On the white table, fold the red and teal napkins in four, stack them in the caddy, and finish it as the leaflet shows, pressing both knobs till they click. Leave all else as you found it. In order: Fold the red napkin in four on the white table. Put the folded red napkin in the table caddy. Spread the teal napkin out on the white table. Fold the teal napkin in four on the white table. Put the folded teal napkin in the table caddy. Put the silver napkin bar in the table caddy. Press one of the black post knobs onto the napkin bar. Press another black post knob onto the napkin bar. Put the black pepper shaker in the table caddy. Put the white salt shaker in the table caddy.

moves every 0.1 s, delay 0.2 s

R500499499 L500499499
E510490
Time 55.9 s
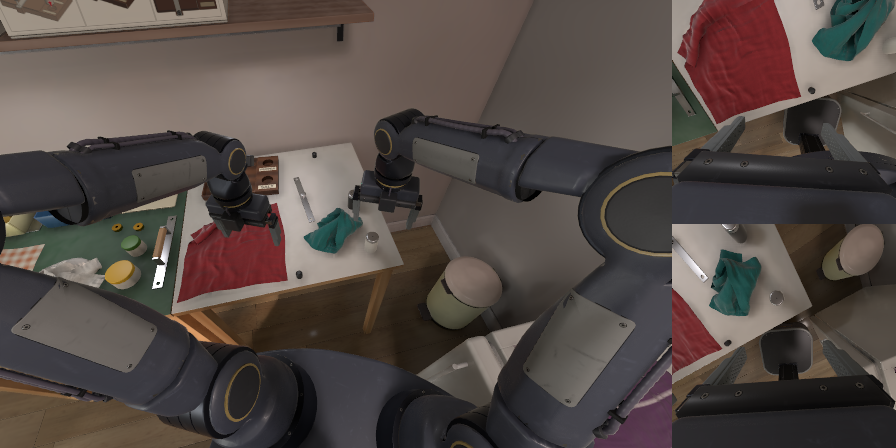C553 R529627344500600500598500479110e567542281 L454631336500600500598500479110e429536271 E511553

E533466
E560436
E578417
E577418
E555442
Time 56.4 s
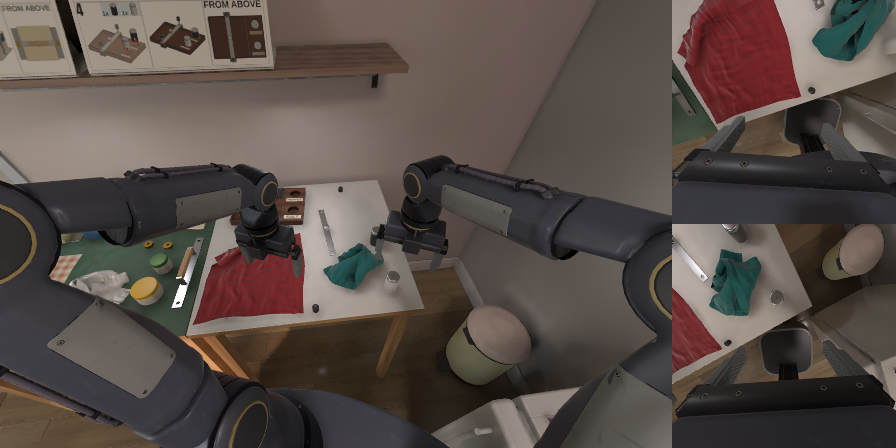C541 R551632334500600500592500460110e576547265 L476636341500600500592500460110e439541282 E523541

hold
hold
hold
hold
hold
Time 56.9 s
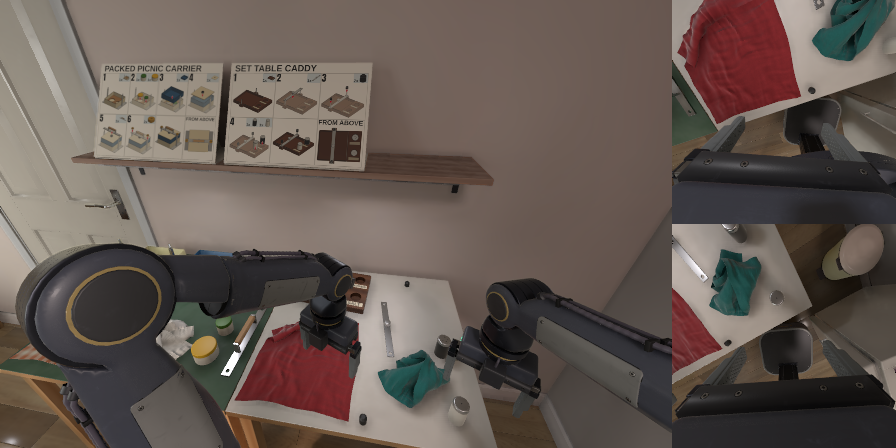C530 R570637322500600500583500444110e582552249 L498641342500600500583500444110e450546292 E534529

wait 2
B503503506
B510508519
B519515535
B526521549
B532526561
R499500500 L499500500 B535530568
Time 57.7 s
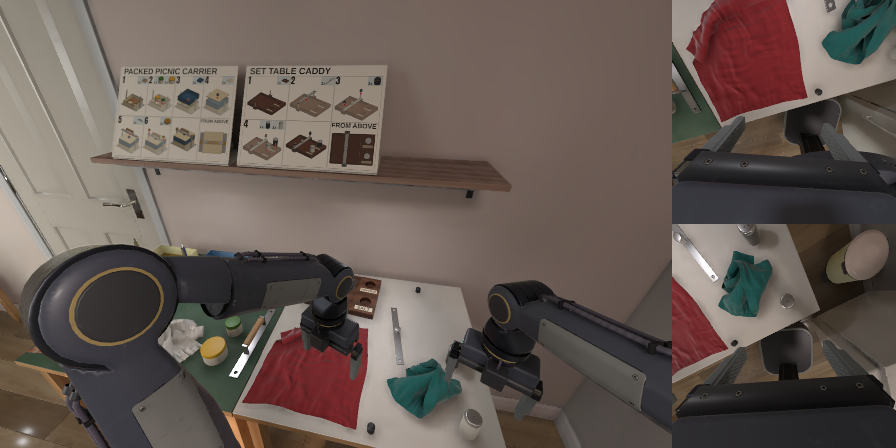C530 R570637322500600500583500444110e581552254 L498641343500600500583500444110e449546294 E534529

B536531569
B535530568
B532527564
B526522552
B521517540
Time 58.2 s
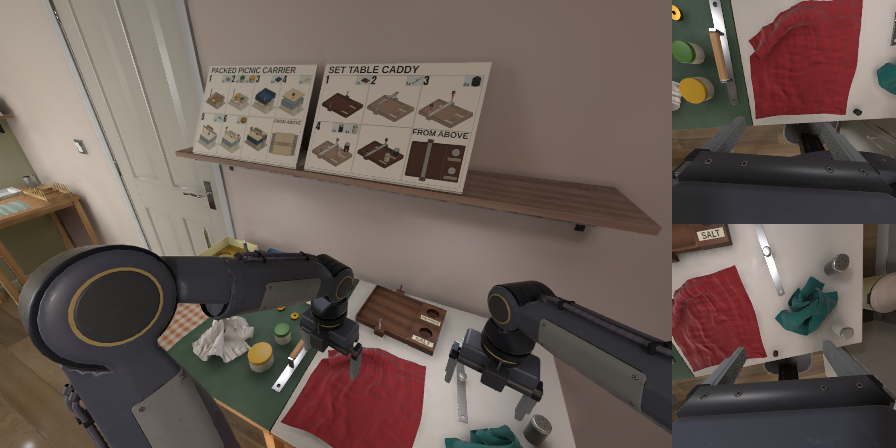C530 R570637321500600500583500444110e581552252 L498641342500600500583500444110e449546292 E534529

B513511525
hold
hold
hold
hold
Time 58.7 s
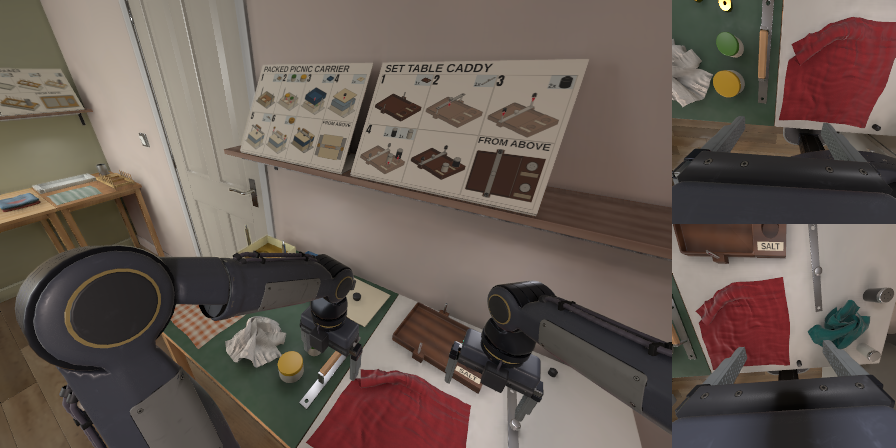C530 R570637321500600500583500444110e582552247 L498641342500600500583500444110e450546291 E534529

hold
hold
hold
hold
E490509
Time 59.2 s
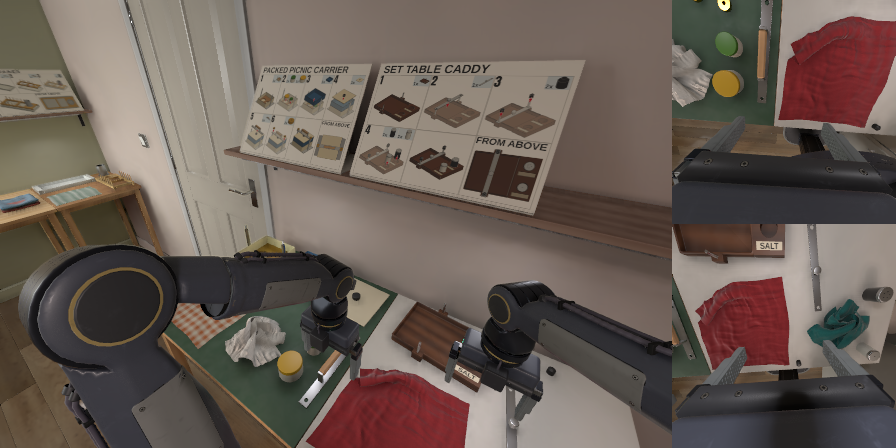C530 R570637322500600500583500444110e582552249 L498641342500600500583500444110e450546292 E534529

E465529
E433556
E405578
E394588
E402581
E429558
